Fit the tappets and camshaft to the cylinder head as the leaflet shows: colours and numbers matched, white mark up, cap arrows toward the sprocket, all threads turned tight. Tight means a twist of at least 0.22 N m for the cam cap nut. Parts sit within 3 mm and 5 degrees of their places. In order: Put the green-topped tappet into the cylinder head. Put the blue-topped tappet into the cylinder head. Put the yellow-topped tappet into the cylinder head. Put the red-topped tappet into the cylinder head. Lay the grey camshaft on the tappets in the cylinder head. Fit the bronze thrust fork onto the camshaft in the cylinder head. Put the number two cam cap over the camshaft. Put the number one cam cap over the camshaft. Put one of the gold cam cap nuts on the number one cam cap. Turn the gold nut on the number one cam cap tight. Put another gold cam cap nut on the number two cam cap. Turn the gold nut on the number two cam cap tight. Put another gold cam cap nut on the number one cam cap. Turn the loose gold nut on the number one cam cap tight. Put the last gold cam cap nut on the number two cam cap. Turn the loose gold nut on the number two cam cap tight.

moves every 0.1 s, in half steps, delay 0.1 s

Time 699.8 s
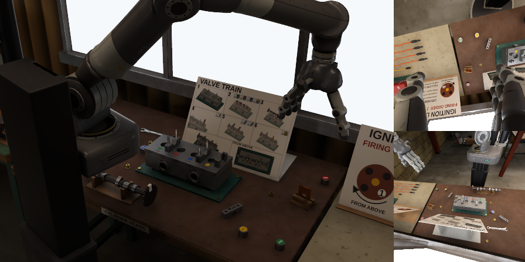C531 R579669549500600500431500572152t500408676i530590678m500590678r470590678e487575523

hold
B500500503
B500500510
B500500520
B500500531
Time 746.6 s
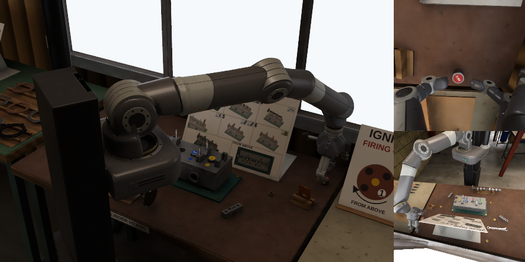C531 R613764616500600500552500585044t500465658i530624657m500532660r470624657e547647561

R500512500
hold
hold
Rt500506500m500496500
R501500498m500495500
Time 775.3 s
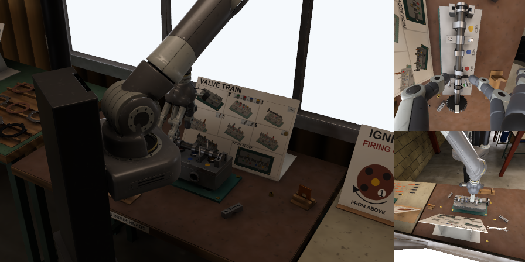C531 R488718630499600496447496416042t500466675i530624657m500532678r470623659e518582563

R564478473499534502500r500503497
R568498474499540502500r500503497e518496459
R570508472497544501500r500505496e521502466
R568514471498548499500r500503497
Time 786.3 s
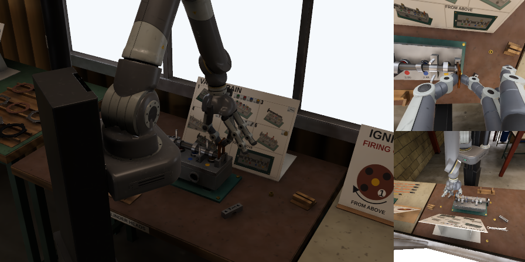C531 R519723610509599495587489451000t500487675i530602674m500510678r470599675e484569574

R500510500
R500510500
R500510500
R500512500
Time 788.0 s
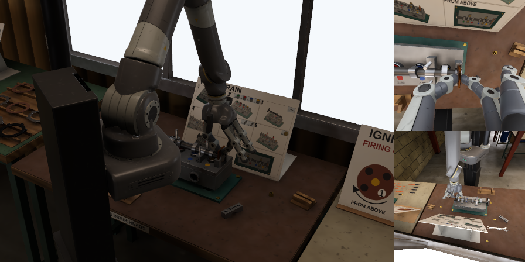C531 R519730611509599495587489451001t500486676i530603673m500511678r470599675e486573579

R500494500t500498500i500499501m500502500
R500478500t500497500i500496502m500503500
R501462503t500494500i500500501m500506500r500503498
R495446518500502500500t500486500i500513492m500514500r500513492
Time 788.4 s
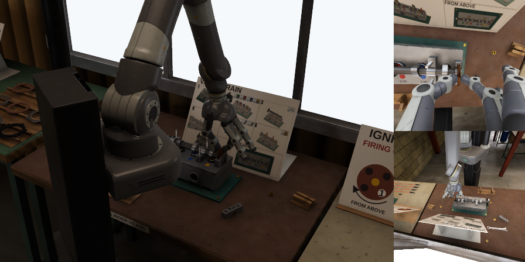C531 R519724611510599495586489451010t500482676i530601674m500515678r470601674e484570576

R489442541499504502500t500479500i500516490m500521500r500519487
R482460570499506502500t500474500m500526500r500518487
R476486592499508502500t500472500i500507494m500527500r500513490
R474500603501510503500t500475500i500508494m500524500r500508494e496530545
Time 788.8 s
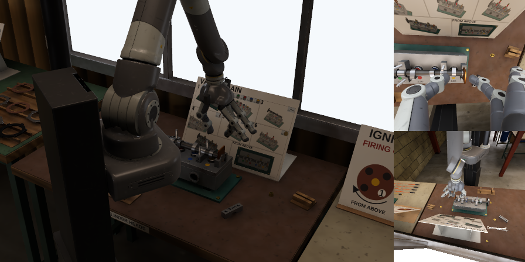C531 R515717625509599494584490447059t500458676i530616665m500541679r470620661e480569577

R475502604502510501500i500509492e498534545
R475500601502512501500r500502498e495536547
R473500600503514502500e491538549
R472502602503516502500r500502498
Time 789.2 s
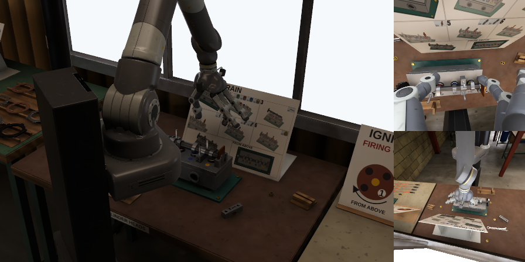C531 R509717648507600494579491439090t500442676i530624657m500556678r470622659e478577588

R469502600503518502500
R459502596505518503500r500504496
R451504590505518503500
R439506582503518502500
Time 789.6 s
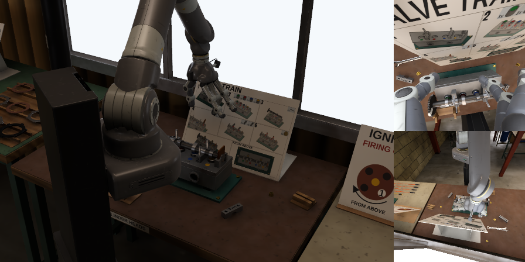C531 R499718671503600495568494427091t500441676i530624657m500556678r470622659e474587599

R429508573503520502500r500504496
R417510562505520503500
R410512550505516503500
R405512540504516501500
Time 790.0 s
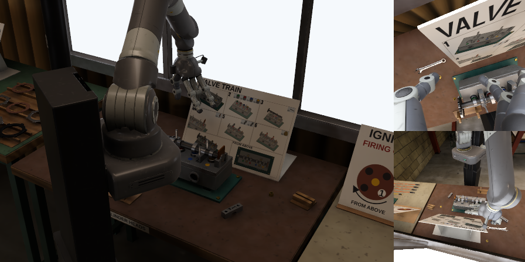C531 R480721684501600497557497418091t500441676i530624657m500556678r470622660e466595606

R401514535504514501500
R401516532503512502500
R403518529503512502500
R404526524502510501500
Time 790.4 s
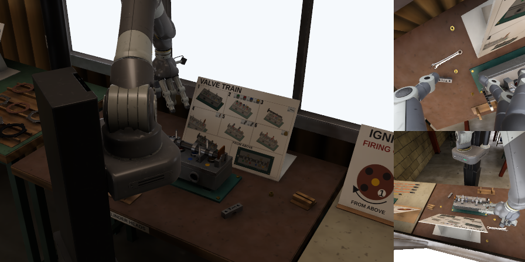C531 R461724691500600498549499413091t500441676i530624657m500556678r470622660e454601609

R404538517502508501500
R413552506502506501500e462536513
R425562497503504499500e468536512
R440568488e472534510
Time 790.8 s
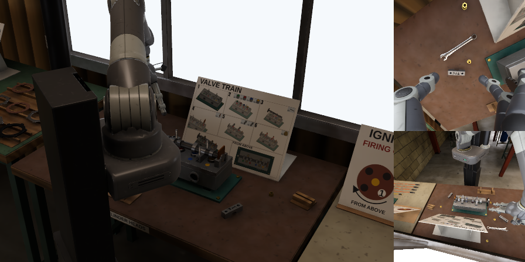C531 R442735692500600499545499411091t500441676i530624657m500556678r470622660e445609612

R456566482502500501500e474528506
R472558481e483524508
R482546483
R491536489
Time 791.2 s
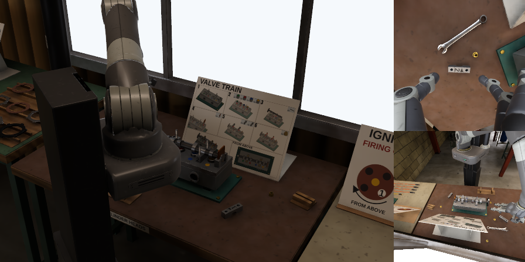C531 R435748689500600499545499411091t500441676i530624657m500556678r470622660e441615614

R497528498
R500522500
R503516499
R501510498
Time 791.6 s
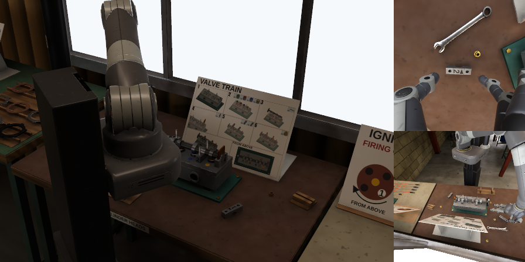C531 R434753689500600499545500411091t500441676i530624657m500556678r470622660e440618615

R501508498
R500506500
hold
hold
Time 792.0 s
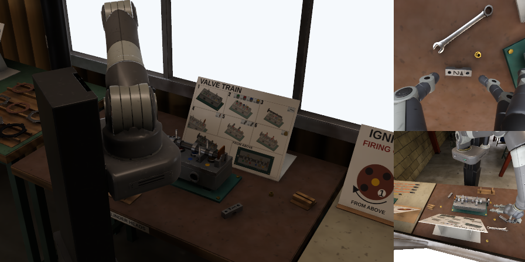C531 R434754689500600499545500411091t500441676i530624657m500556678r470622660e440620615

hold
R498514499
R496528499501498498500
R496538499
R497538501
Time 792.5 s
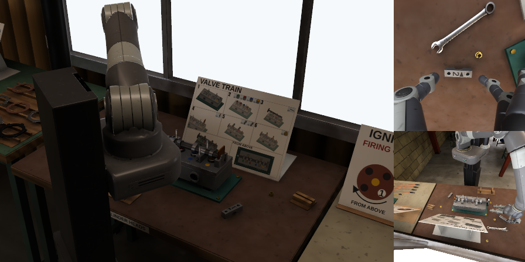C531 R433759689500600500546500411091t500441676i530624657m500556678r470622660e439623616

R501532498
R500522500
R500510500
hold
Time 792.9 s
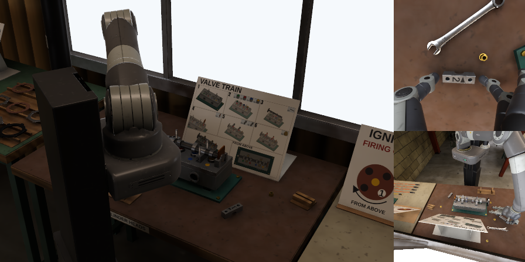C531 R433765689501600500546500411091t500441676i530624657m500556678r470622660e439628617

hold
hold
R500500500t500508500m500492500r500503497
Rt500511500m500489500
Rm500489500
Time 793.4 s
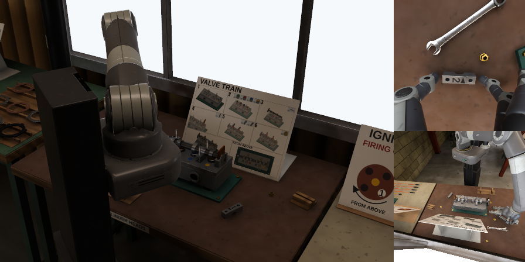C531 R433765689500600500546500411081t500446676i530624657m500550678r470621660e439628617

Rt500511500m500488500
Rt500502500m500499500
Rt500503500i500498502m500493499r500502498
Rt500508499i500494505m500486498r500499501
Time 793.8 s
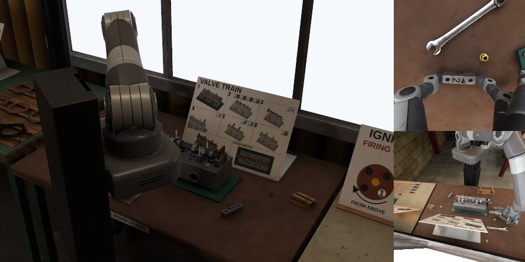C531 R433765689501600500546500411073t500450676i530624657m500547679r470621661e439628617

Rt500511498i500493506m500480496r500495504
Ri500492506r500493506
Rt500513498i500492506m500480496r500492506
R500488500i500492506r500493505
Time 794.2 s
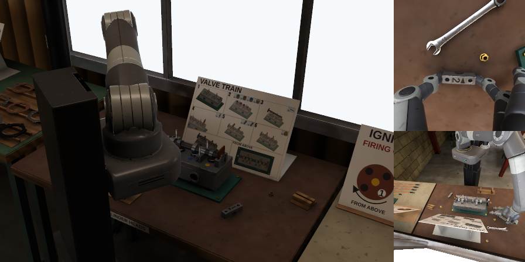C531 R433765689500600500546500411070t500451676i530614665m500545678r470611668e439628617

R500468500i500492505r500495503
R501442498i500492505
R501418498i500492505r500501499
R504404498i500492505
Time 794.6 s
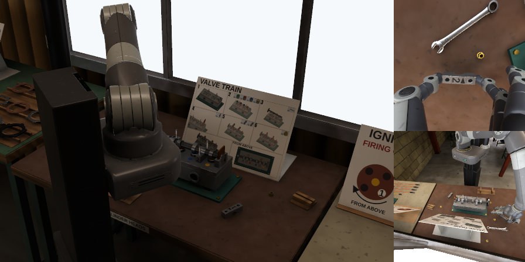C531 R434751688500600501546500411070t500451676i530605671m500545678r470603673e439618615

R507394497i500492504
R512392493i500493503e514424469
R516390491i500495502
R522392489499498502500i500496502
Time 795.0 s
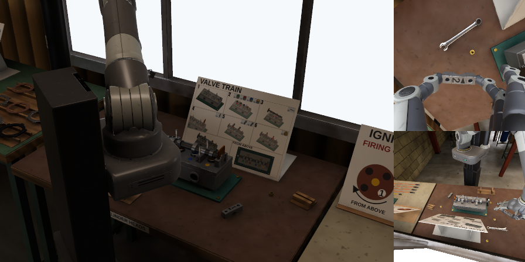C531 R436727687500600501546501411070t500451676i530597675m500545678r470603674e441602608

R531394487497494501500
R545404480498484499500
R560414473498472499500
R574432466498460499500
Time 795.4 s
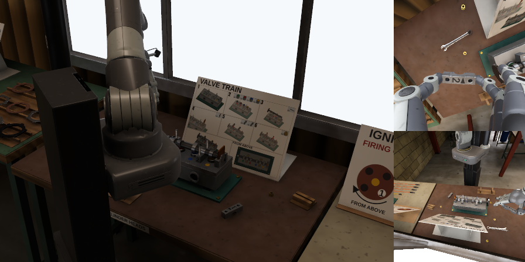C531 R445709683500600501556501417070t500451676i530594676m500545678r470603674e447587599

R587458460497452501500
R596480454497446501500
R599494451500440500500
R593502442500434500500
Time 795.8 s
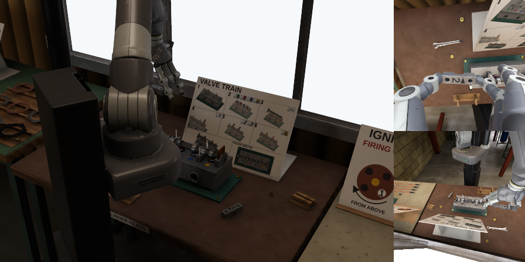C531 R465703673500600501585500447070t500451676i530594676m500545678r470603674e460578591

R587506433498426499500
R579508426498422499500
R571512417497420501500
R559516410497420501500
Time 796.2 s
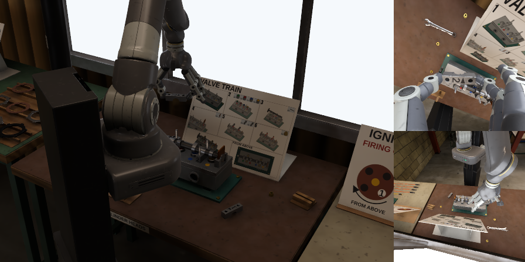C531 R485706655500600500599500511070t500451676i530594676m500545678r470603674e473571582

R548518404500422500500
R543520401500426500500
R543522401498432499500
R546524411497442501500e543488459
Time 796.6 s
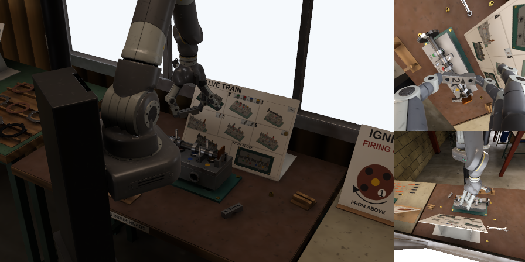C531 R494711633500600501579499562070t500451676i530594676m500545678r470603674e482566571

R546526422499450502500
R546524437500454500500
R538520451498460499500
R526520469498472499500
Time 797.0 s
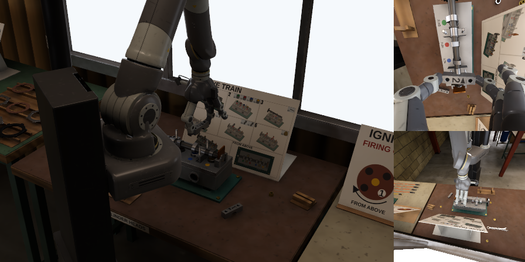C531 R503716620500600501554500584070t500451676i530594676m500545678r470603674e490565565

R511524488
R503524499
R499518502
R500512500500500500500
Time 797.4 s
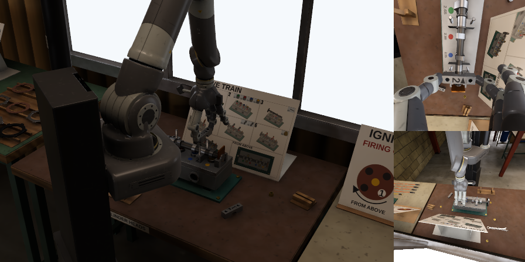C531 R504720620500600500552500585070t500451676i530594676m500545678r470603674e492568567

R501508498
R500506500
R500504500
hold
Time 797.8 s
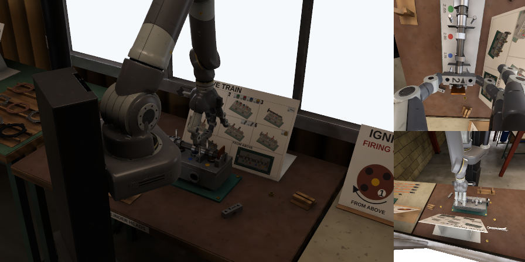C531 R504722620500600500552500586070t500451676i530594676m500545678r470603674e493569568

hold
R500500500
R500504500
R498508499502500501500
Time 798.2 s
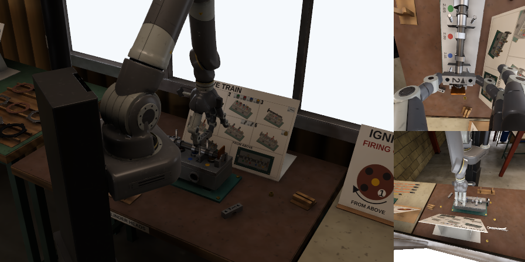C531 R504722620500600500552500586070t500451676i530594676m500545678r470603674e493569569

R498510499
R498510499
R499510502
R499512502
